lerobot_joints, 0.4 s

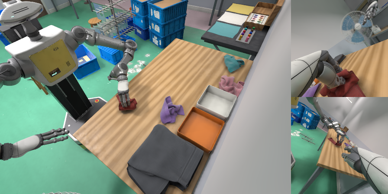R joints 46 99 -46 119 137 -47 -54, 509 -350 920, 7 20 -98, 32 92 21, 39, tips 30 105 101, 29 155 104, 5 166 110, -18 153 110. L joints 37 52 -53 126 17 -39 48, 611 74 860, 38 -35 -85, -63 58 -52, 6, tips 16 -33 136, 24 -55 136, 8 -56 137, -11 -54 132. Torso joints 604. Base. Camera 1083 -253 1601, -42 47 -78, 80 60 -7
{"right_j1.pos": 45.7, "right_j2.pos": 98.7, "right_j3.pos": -45.8, "right_j4.pos": 118.5, "right_j5.pos": 137.1, "right_j6.pos": -47.2, "right_j7.pos": -54.2, "right_grip.pos": 38, "right_thumb_x.pos": 30.4, "right_thumb_y.pos": 104.7, "right_thumb_z.pos": 101.1, "right_index_x.pos": 28.7, "right_index_y.pos": 154.6, "right_index_z.pos": 104.4, "right_middle_x.pos": 4.9, "right_middle_y.pos": 165.6, "right_middle_z.pos": 109.6, "right_ring_x.pos": -18.4, "right_ring_y.pos": 152.9, "right_ring_z.pos": 109.9, "left_j1.pos": 37.0, "left_j2.pos": 52.5, "left_j3.pos": -53.1, "left_j4.pos": 125.6, "left_j5.pos": 16.7, "left_j6.pos": -38.7, "left_j7.pos": 48.0, "left_grip.pos": 6, "left_thumb_x.pos": 15.5, "left_thumb_y.pos": -33.1, "left_thumb_z.pos": 135.7, "left_index_x.pos": 24.0, "left_index_y.pos": -55.0, "left_index_z.pos": 135.9, "left_middle_x.pos": 7.5, "left_middle_y.pos": -56.5, "left_middle_z.pos": 136.8, "left_ring_x.pos": -11.4, "left_ring_y.pos": -53.6, "left_ring_z.pos": 132.3, "t1.pos": 603.8, "forward.pos": 0.0, "left.pos": 0.0, "turn_left.pos": 0.0}

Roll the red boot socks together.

{"right_j1.pos": 45.8, "right_j2.pos": 98.7, "right_j3.pos": -45.8, "right_j4.pos": 118.5, "right_j5.pos": 137.0, "right_j6.pos": -47.2, "right_j7.pos": -54.1, "right_grip.pos": 38, "right_thumb_x.pos": 30.1, "right_thumb_y.pos": 103.8, "right_thumb_z.pos": 101.9, "right_index_x.pos": 29.0, "right_index_y.pos": 154.6, "right_index_z.pos": 104.7, "right_middle_x.pos": 4.9, "right_middle_y.pos": 166.0, "right_middle_z.pos": 109.2, "right_ring_x.pos": -18.8, "right_ring_y.pos": 156.2, "right_ring_z.pos": 105.5, "left_j1.pos": 26.8, "left_j2.pos": 46.2, "left_j3.pos": -46.6, "left_j4.pos": 123.8, "left_j5.pos": 3.7, "left_j6.pos": -33.1, "left_j7.pos": 48.7, "left_grip.pos": 0, "left_thumb_x.pos": 18.5, "left_thumb_y.pos": -58.8, "left_thumb_z.pos": 127.7, "left_index_x.pos": 21.9, "left_index_y.pos": -43.2, "left_index_z.pos": 131.6, "left_middle_x.pos": 5.9, "left_middle_y.pos": -48.8, "left_middle_z.pos": 132.8, "left_ring_x.pos": -11.3, "left_ring_y.pos": -51.3, "left_ring_z.pos": 131.8, "t1.pos": 603.8, "forward.pos": 0.2, "left.pos": 0.0, "turn_left.pos": 0.0}
